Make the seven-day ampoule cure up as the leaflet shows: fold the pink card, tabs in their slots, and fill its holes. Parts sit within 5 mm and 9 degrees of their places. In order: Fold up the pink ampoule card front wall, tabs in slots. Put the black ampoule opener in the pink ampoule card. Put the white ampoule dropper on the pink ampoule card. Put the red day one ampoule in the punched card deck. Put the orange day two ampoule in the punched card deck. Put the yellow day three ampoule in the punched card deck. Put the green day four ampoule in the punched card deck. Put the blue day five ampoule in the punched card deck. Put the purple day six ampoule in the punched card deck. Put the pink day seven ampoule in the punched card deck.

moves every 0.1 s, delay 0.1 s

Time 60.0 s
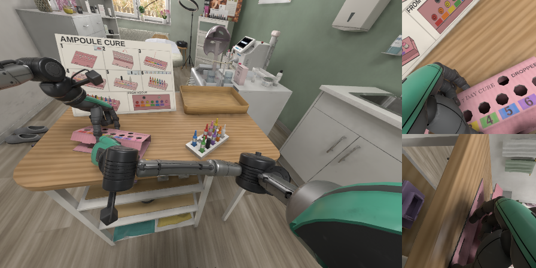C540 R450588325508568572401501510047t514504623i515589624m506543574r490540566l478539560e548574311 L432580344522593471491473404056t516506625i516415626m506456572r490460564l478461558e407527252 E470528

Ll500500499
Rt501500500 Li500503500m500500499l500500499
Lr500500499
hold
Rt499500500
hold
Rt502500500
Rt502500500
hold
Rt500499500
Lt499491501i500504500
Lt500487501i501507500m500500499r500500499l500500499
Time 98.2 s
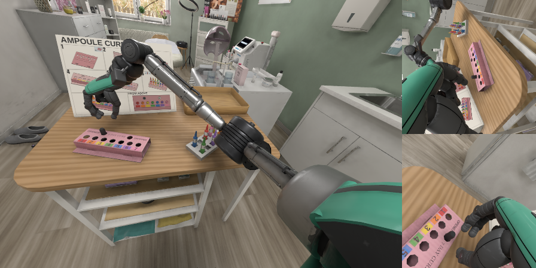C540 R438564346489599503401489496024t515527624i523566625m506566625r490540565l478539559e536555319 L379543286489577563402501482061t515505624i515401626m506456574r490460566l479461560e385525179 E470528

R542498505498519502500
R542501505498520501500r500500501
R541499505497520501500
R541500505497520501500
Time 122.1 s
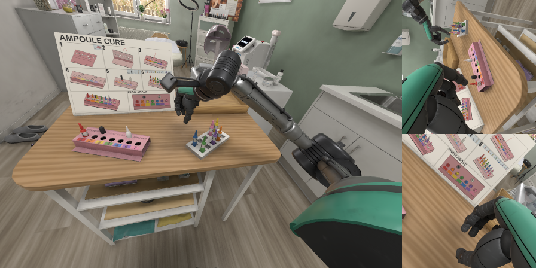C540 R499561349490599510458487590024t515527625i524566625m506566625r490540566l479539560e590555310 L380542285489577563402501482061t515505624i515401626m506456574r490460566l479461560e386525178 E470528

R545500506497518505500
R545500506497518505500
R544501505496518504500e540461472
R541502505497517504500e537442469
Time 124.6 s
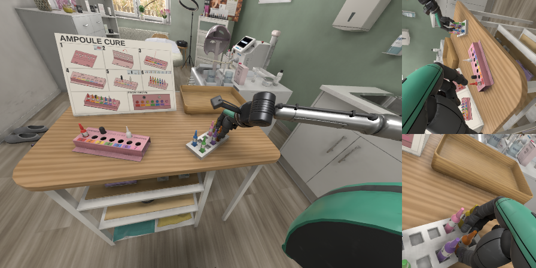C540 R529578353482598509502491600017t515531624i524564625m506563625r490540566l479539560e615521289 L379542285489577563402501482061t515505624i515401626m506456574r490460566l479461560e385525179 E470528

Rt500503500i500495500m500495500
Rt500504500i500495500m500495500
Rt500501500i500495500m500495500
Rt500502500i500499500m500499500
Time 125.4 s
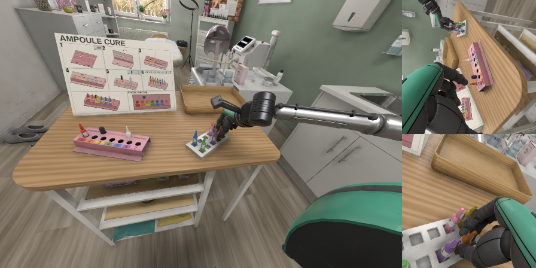C540 R529578353482598509502491600009t515535624i524558625m507559625r490540564l479539558e615521289 L380542285489577563402501482061t515505624i515401626m506456574r490460566l479461560e385525179 E470528

R500484500t501511497i499494498m499493498r500500497l501501498
R500475500l501501498
R499467499r500500497l500500498
R495458499500499500500
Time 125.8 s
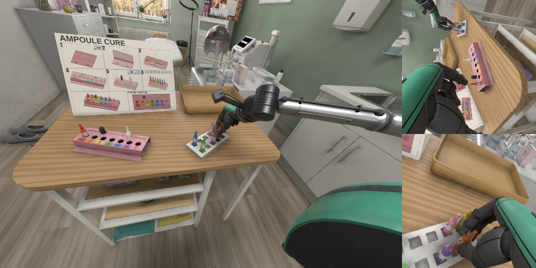C540 R529571353482598509502491600008t515535624i524558625m506558626r490540561l479540555e615519288 L380542285489577563402501482061t515505624i515401626m506456574r490460566l479461560e385525179 E470528

R488455498t501512496r500501497l500500498
R481468498499497500500e478569535
R475486497499496499500e468570538
R470495497500496499500r500501499l500501498
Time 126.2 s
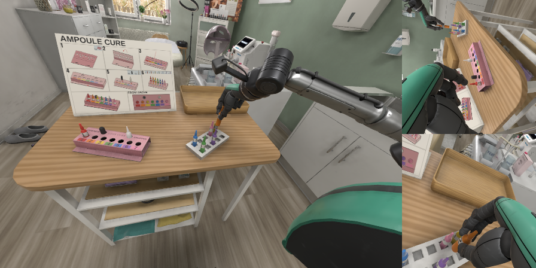C540 R523556353482598508499492600008t516535624i524558625m506558626r490541558l479540553e608540299 L379542285489577563402501482061t515505624i515401626m506456574r490460566l479461560e385525179 E470528

R464496495500495499500
R455497493500494499500
R447499492500493499500t500511496m500494497r499501499l500501499
R444500493500492499500
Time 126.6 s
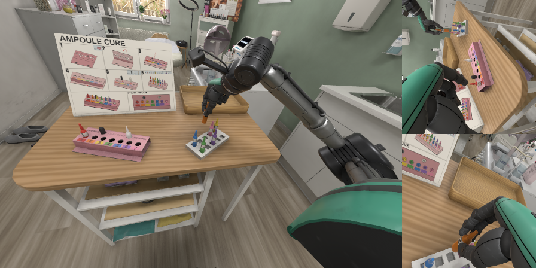C540 R507555350483598506491492599008t516535624i524558625m506558626r490542557l478541551e588552312 L379542285489577563402501482061t515505624i515401626m506456574r490460566l479461560e385525179 E470528

R445500493500492500500
R446500492500492500500
R446500492499493500500
R446499493499492500500
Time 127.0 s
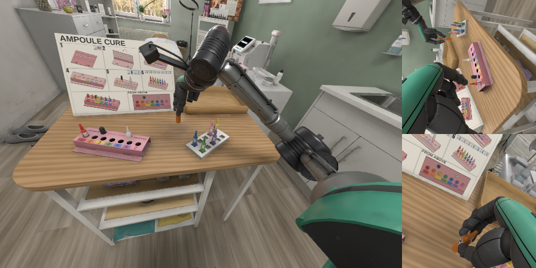C540 R485555347484599504480493598008t515535624i524558625m506558625r490542556l478542551e567555319 L379542285489577563402501482061t515505624i515401626m506456574r490460566l479461560e385525179 E470528

R446499493500492500500e455495508
R446499493500492500500e457493505
R446499492500492500500
R446499492500492500500
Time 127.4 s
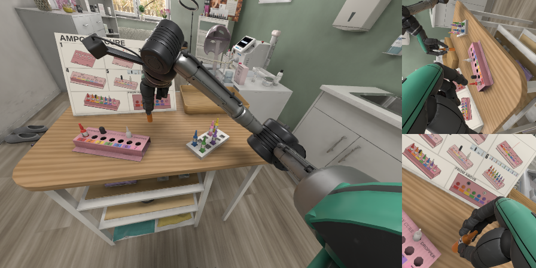C540 R462555344485599501469494595008t515535624i524558625m506558625r490542556l478542551e548553321 L380542285489577563402501482061t515505624i515401626m506456574r490460566l479461560e386525178 E470528

R446500493500493500500
R446500493500493500500
R446500493500492500500
R446502493500492500500
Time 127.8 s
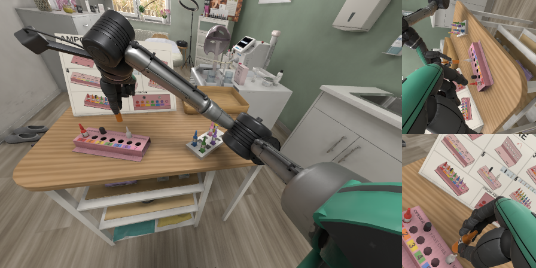C540 R440555340486599499459495591008t515535624i524558625m506558625r490542556l478542551e530549318 L379542285489577563402501482061t515505624i515401626m506456574r490460566l479461560e386525179 E470528

R455511494500494501500
R470526496500496501500e485504493
R485534499
R495531501
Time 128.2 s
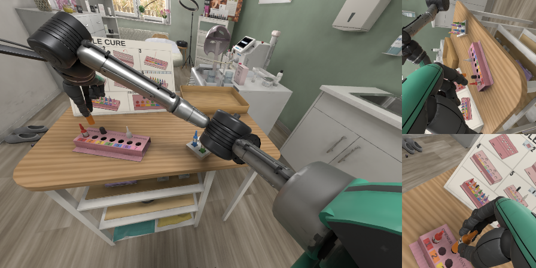C540 R424561338487599498452495587008t515535624i524558625m506558625r490542556l478542551e521549315 L380542285489577563402501482061t515505624i515401626m506456574r490460566l479461560e386525179 E470528

R500520501
R501510501
hold
hold
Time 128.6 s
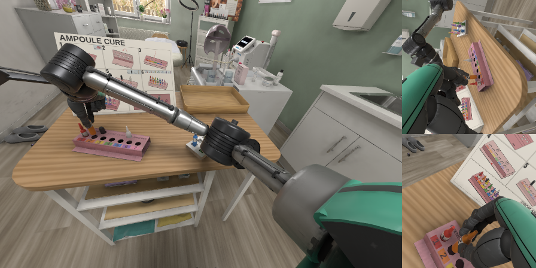C540 R423568338486599498452495587008t515535624i524558625m506558625r490542556l478542551e522552314 L380542285489577563402501482061t515505624i515401626m506456574r490460566l479461560e386525179 E470528

hold
R500503499
R500506499
R500507499
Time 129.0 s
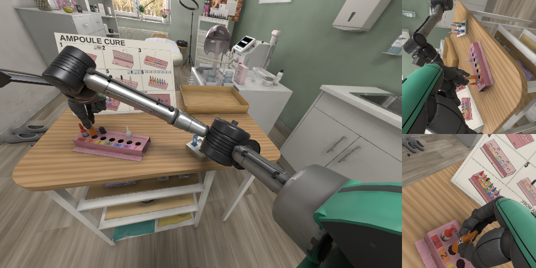C540 R423570338486599498452495588008t515535624i524558625m506558625r490542556l478542551e522553314 L380542285489577563402501482061t515505624i515401626m506456574r490460566l479461560e385525179 E470528

R500506500
R500506499
R500507499
R501508499501500501500
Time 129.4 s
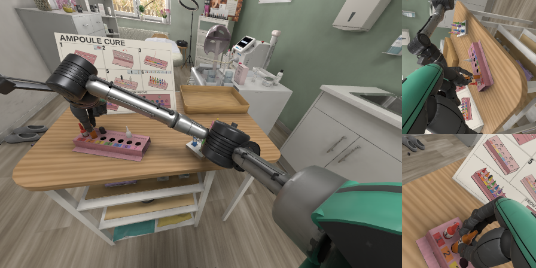C540 R423573338486599498452495587008t515535624i524558625m506558625r490542556l478542551e523554314 L380542285489577563402501482061t515505624i515401626m506456574r490460566l479461560e386525179 E470528

R501510500501500502500
R502511499501500502500
R502511499501500502500
R501508499501500502500
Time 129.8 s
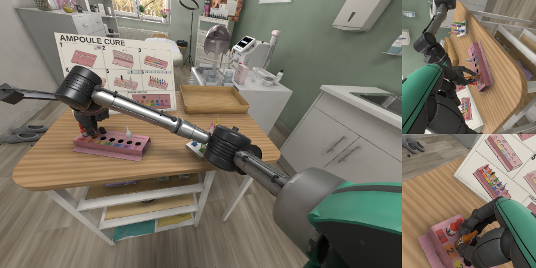C540 R423577337484599500452492587008t515535624i524558625m506558625r490542556l478542551e525558314 L380542285489577563402501482061t515505624i515401626m506456574r490460566l479461560e385525179 E470528

R500505500
R500502500501500501500
hold
hold
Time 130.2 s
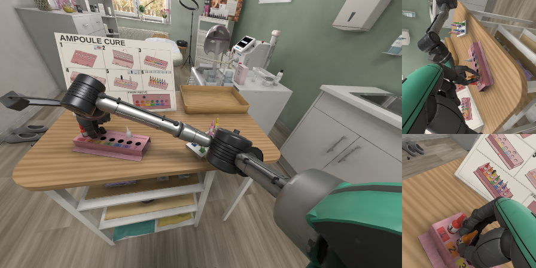C540 R423579338482598501452491587008t515535624i524558625m506558625r490542556l478542551e526559314 L380542285489577563402501482061t515505624i515401626m506456574r490460566l479461560e386525179 E470528

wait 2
Rt500506498i499497499m500497498
Rt499500500i500499500m500499500
Rt500499500i500501500m500501500
Rt500499500i500502500m500502500
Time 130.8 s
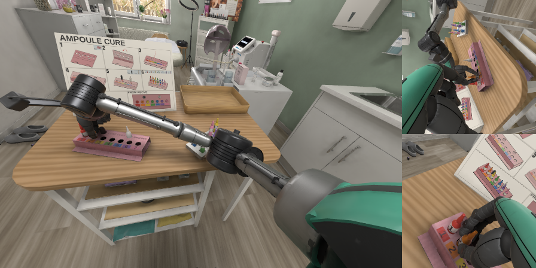C540 R423579338482598501452491587010t515533624i524558625m506558625r490542556l478542551e526559314 L380542285489577563402501482061t515505624i515401626m506456574r490460566l479461560e386525179 E470528

Rt500498500i500503500m500503500
Rt500498500i500503500m500503500
Rt500495500i500506500m500506500r500500503l500499503
Rt500496500r500499504
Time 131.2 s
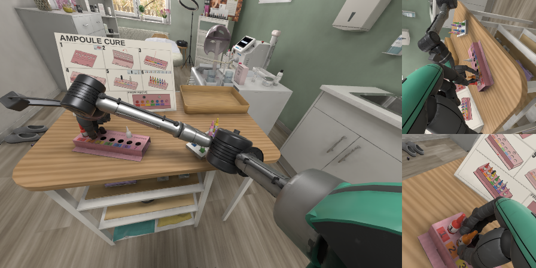C540 R423579338482598501452491587015t515531624i524561625m506562625r490542556l478542551e526559314 L380542285489577563402501482061t515505624i515401626m506456574r490460566l479461560e386525179 E470528

Rm500504500r501497504l501498506
Rr500499505l501499503
R501495500r500500504l500500503
R501486500r500501503l500500502
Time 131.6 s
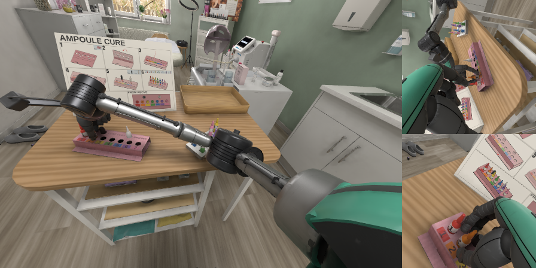C540 R423578338482598501452491587023t515528624i524566625m506566625r490540562l478540556e526559314 L380542285489577563402501482061t515505624i515401626m506456574r490460566l479461560e386525179 E470528

R505475501500499499500r500500502
R513466502501498497500r500500502l500500501e504482508
R527467506502497495500l500500501
R540479511502496493500r500500501
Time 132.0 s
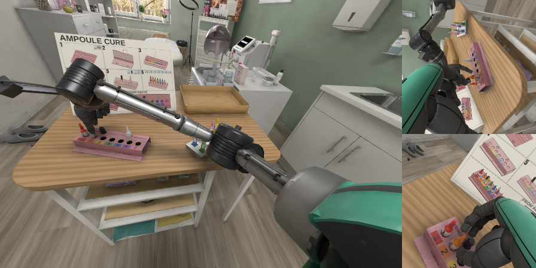C540 R427568338484599501450491586024t515527624i524566625m506567625r490540565l478540558e528553317 L380542285489577563402501482061t515505624i515401626m506456574r490460566l479461560e386525179 E470528

R548492513502496492500
R551497514503495492500
R552500513503495491500l501499501
R552500513503495491500e542497506
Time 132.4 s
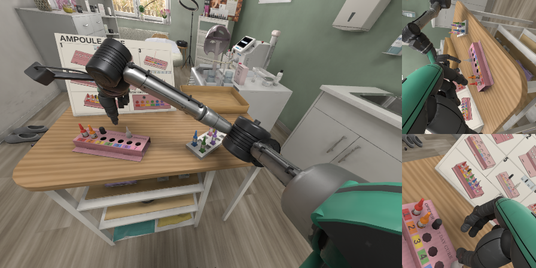C540 R447564344494600505444493583024t515527624i524566625m506567625r490540566l478540559e543553320 L379542285489577563402501482061t515505624i515401626m506456574r490460566l479461560e385525178 E470528

R552500513503495490500
R552500514503495491500
R551500514502495491500
R551501513502495491500
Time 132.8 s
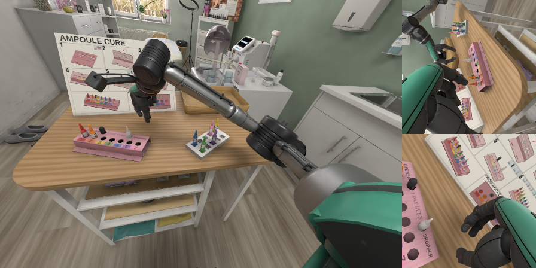C540 R468564350506599510438496578024t515527624i524566625m506567625r490540566l479539560e560552321 L380542285489577563402501482061t515505624i515401626m506456574r490460566l479461560e386525179 E470528

R551500513503495491500
R551500513503495491500
R551499513503495491500e541488490
R552500513503495490500
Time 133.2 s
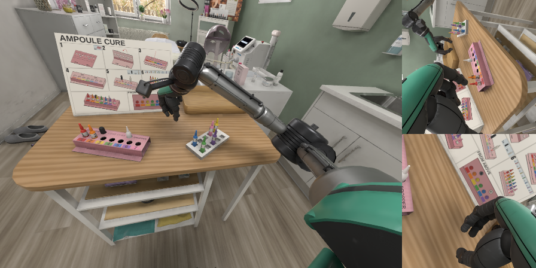C540 R489564355518597514432501573024t515527624i524566625m506567625r490540566l479539560e577549318 L380542285489577563402501482061t515505624i515401626m506456574r490460566l479461560e385525179 E470528

R552501513503495491500
R551501513503495491500
R550500513503495491500
R549500513503496491500
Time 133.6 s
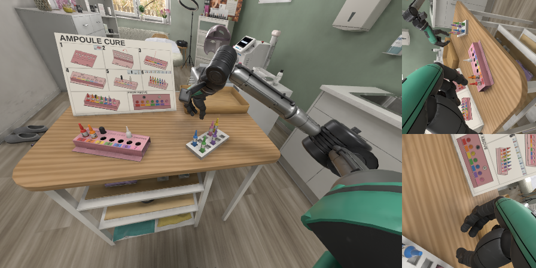C540 R511565361529594521427507568024t515527624i524566625m506567625r490540566l479539560e594544311 L380542285489577563402501482061t515505624i515401626m506456574r490460566l479461560e385525179 E470528

R541503510502496493500
R527508506502497495500
R513509503
hold
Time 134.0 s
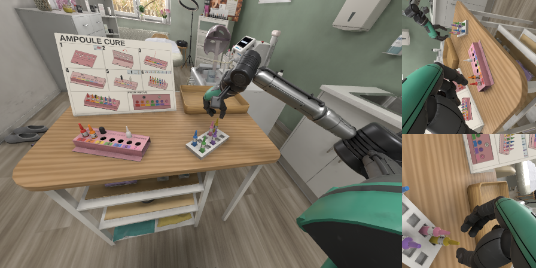C540 R526567365535590525425511565024t515527624i524566625m506567625r490540566l479539560e602540304 L379542285489577563402501482061t515505624i515401626m506456574r490460566l479461560e385525179 E470528

R501501501
R500500500
hold
R499503500
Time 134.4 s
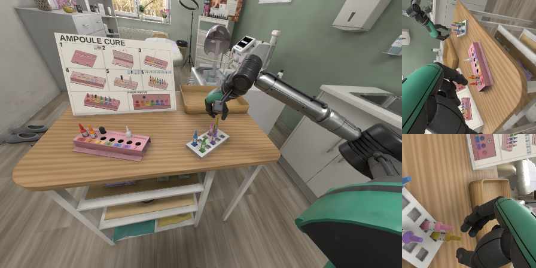C540 R526567365536590525425511565024t515527624i524566625m506567625r490540566l479539560e603540304 L380542285489577563402501482061t515505624i515401626m506456574r490460566l479461560e385525179 E470528

R499510500
R499517500
R499520500
R499519500
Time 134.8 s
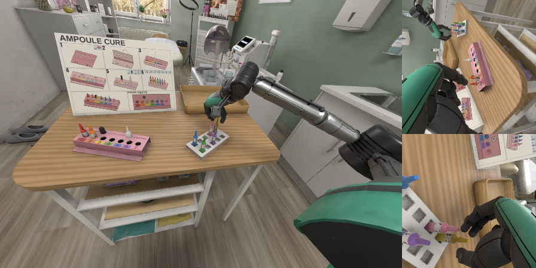C540 R526573365536590525425512565024t515527624i524566625m506567625r490540566l479539560e603541304 L380542285489577563402501482061t515505624i515401626m506456574r490460566l479461560e385525179 E470528

R500516500
R500511500
hold
hold
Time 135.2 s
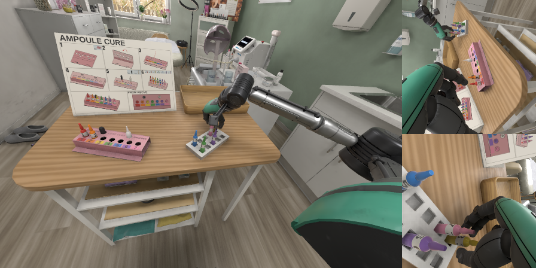C540 R526578365536590525425512565024t515527624i524566625m506567625r490540566l479539560e603541303 L380542285489577563402501482061t515505624i515401626m506456574r490460566l479461560e385525179 E470528

hold
Rt500505500i500495500m500495500
hold
Rt500505500i500495500m500495500
Rt500504500i500495500m500495500
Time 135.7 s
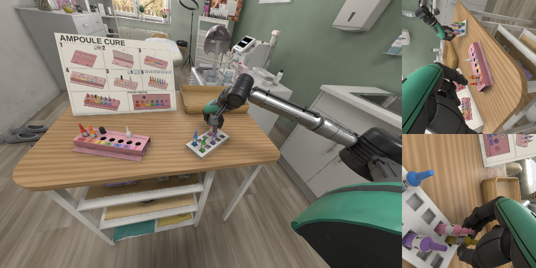C540 R526578365536590525425511565014t515532624i524561625m506562625r490540566l479539560e603541303 L380542285489577563402501482061t515505624i515401626m506456574r490460566l479461560e385525179 E470528

Rt500504500i500495500m500495500
Rt500499500i500499500m500495500
Rt500502500i499498500m500499500
Rt501507498i499497499m500498499l500500499
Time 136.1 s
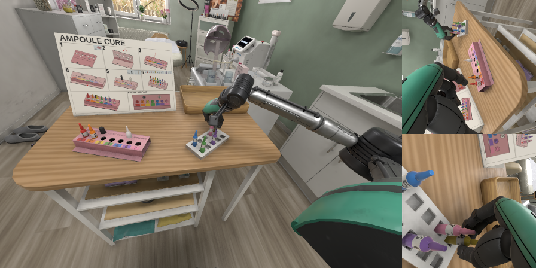C540 R526578365536590525425511565012t515531625i524559626m506558626r490540566l479539560e603541303 L380542285489577563402501482061t515505624i515401626m506456574r490460566l479461560e385525179 E470528

Rt501512497i499495499m500497498r500500497l500500498
Ri499495498l501500497
R501496499t501509497r500500497
R501489499r500500497l501501497
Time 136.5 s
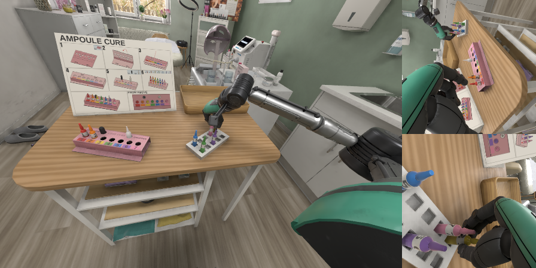C540 R526578365536590525425511565009t515534624i524559626m506558626r490540563l479539557e603541303 L380542285489577563402501482061t515505624i515401626m506456574r490460566l479461560e385525179 E470528

R500478500r500500497
R500469500
R496460499500498500500r500500497l500500498
R490455496499494500500e487495512
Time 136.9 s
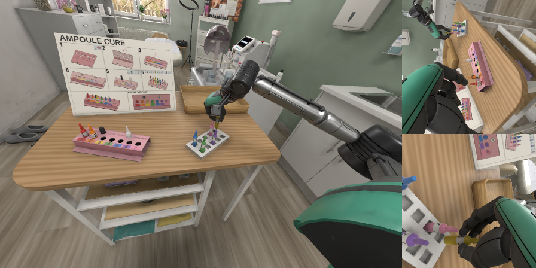C540 R525566365535590526424511564009t515534624i524558626m506558625r490540560l479540554e602540305 L380542285489577563402501482061t515505624i515401626m506456574r490460566l479461560e385525179 E470528

R481460493499489500500
R472476491499484500500r500501498l500501498
R466491489500481500500
R465497489500480500500
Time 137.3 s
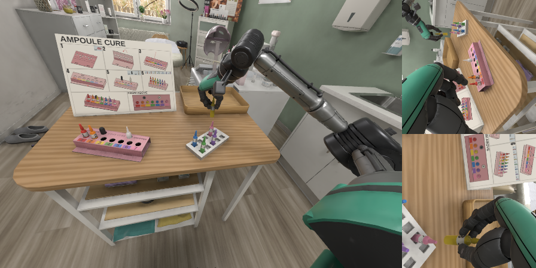C540 R515555362529590531413512548009t515534624i524558626m506558626r490541557l479541552e594541311 L379542285489577563402501482061t515505624i515401626m506456574r490460566l479461560e385525179 E470528

R465499489499480501500r499501499l500501499
R465500489499481501500
R465500488499481501500
R465499489499480500500
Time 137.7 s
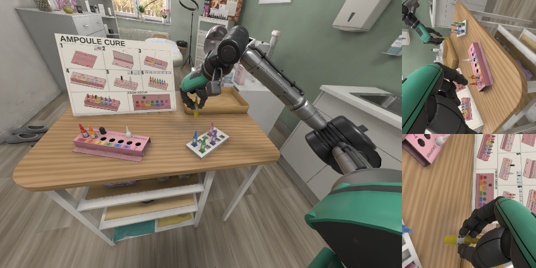C540 R500555358519591537403512522009t515534624i524558626m506558626r490542556l478542551e586544315 L379542285489577563402501482061t515505624i515401626m506456574r490460566l479461560e385525179 E470528

R466499489499480501500m500496498r500501499
R466500489499480501500t501509498
R466500489500480501500t501511497i499494498m499495497
R465500490500480500500r500501500e475501509
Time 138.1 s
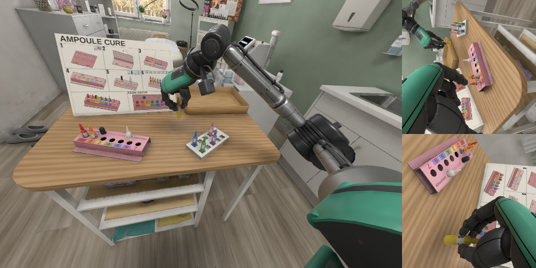C540 R485555353508591540401511493009t515534624i524558626m506558625r490542556l478542551e576546319 L379542285489577563402501482061t515505624i515401626m506456574r490460566l479461560e385525179 E470528

R465499490499480501500t501512497
R465499490499480501500m500495498
R466499490499480501500
R466500489499480501500
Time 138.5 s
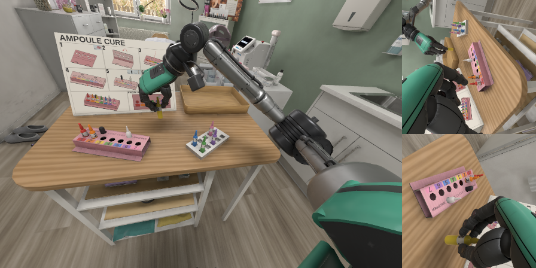C540 R471555349496592539407510465008t514534625i524558626m506558625r490543556l478542551e565546322 L380542285489577563402501482061t515505624i515401626m506456574r490460566l479461560e386525178 E470528

R466500489499481501500
R465500490500481500500
R465499491500480500500
R465499490499480501500
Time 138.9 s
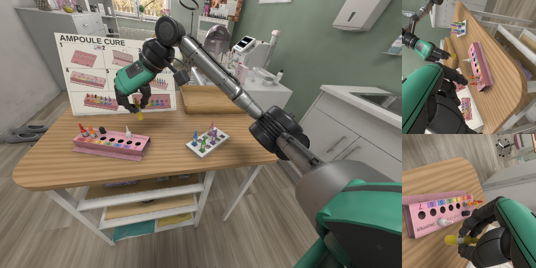C540 R456555345485592535420510441008t514535625i524558626m506558625r490543556l478542551e550545323 L380542285489577563402501482061t515505624i515401626m506456574r490460566l479461560e386525179 E470528

R466499490499480501500
R466499490500480501500
R465500490500480501500
R465501490499481501500
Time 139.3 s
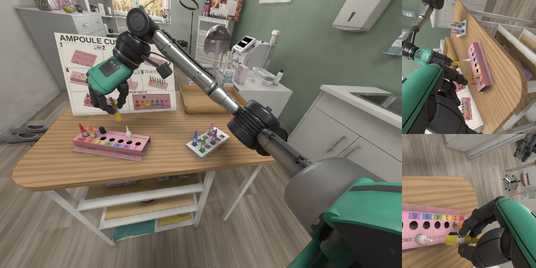C540 R441555340475592528440508420008t514535625i524558626m506558625r490543556l478542551e535543321 L380542285489577563402501482061t515505624i515401626m506456574r490460566l479461560e385525179 E470528

R469510491499483500500
R477525493500487500500
R486533497500492500500
R495531499
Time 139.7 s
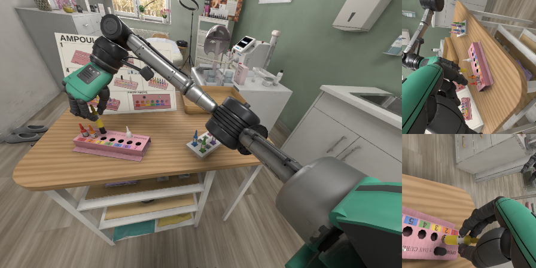C540 R431563337470593522456507410008t514535625i524558626m506558625r490543556l478542551e523542317 L380542285489577563402501482061t515505624i515401626m506456574r490460566l479461560e386525179 E470528

R499521500
R501510500501500501500
hold
hold
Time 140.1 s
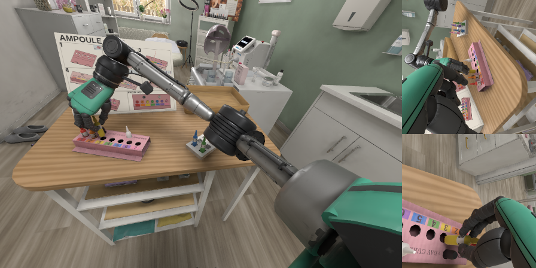C540 R431569337469592522457507410008t514535625i524558626m506558625r490543556l478542551e524546317 L380542285489577563402501482061t515505624i515401626m506456574r490460566l479461560e386525179 E470528

R501500499
R501502497e504499501
R501504498e503500501
R500504499e502501501
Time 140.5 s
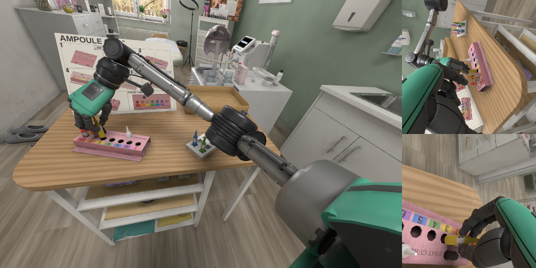C540 R431570337469592522457507410008t514535625i524558626m506558625r490543556l478542551e525546317 L379542285489577563402501482061t515505624i515401626m506456574r490460566l479461560e386525179 E470528

R500505500
R500504500
R500504500
R501506500499500500500
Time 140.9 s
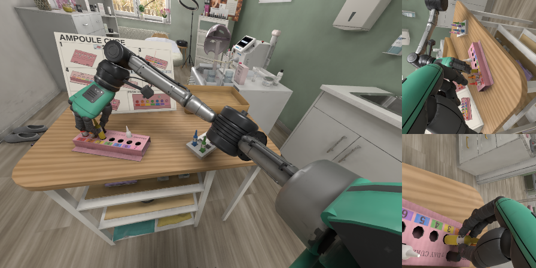C540 R431571337469592522457507410008t514535625i524558626m506558625r490543556l478542551e526546317 L380542285489577563402501482061t515505624i515401626m506456574r490460566l479461560e386525178 E470528

R501508500
R500511500499500500500
R500512501499500500500
R500511501498500500500
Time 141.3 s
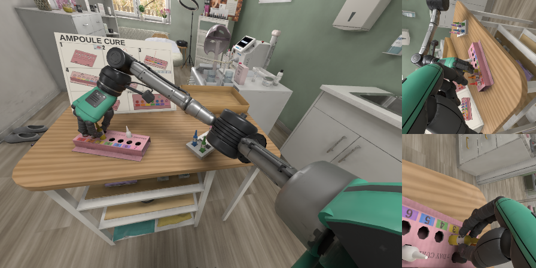C540 R431576337469593521457506410008t514535625i524558626m506558625r490543556l478542551e526549317 L380542285489577563402501482061t515505624i515401626m506456574r490460566l479461560e386525178 E470528

R500507500
R500504500
R500502500
hold
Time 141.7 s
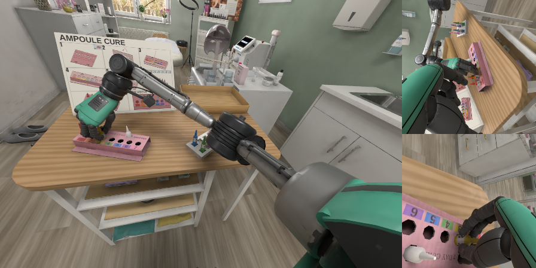C540 R431578337469593519457505410008t514535625i524558626m506558625r490543556l478542551e525550317 L380542285489577563402501482061t515505624i515401626m506456574r490460566l479461560e386525179 E470528

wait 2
Rt501506498i499496499m500498499
Rt500499500i500499500m500499500
Ri500501500m500501500
Rt500499500i500502500m500502500
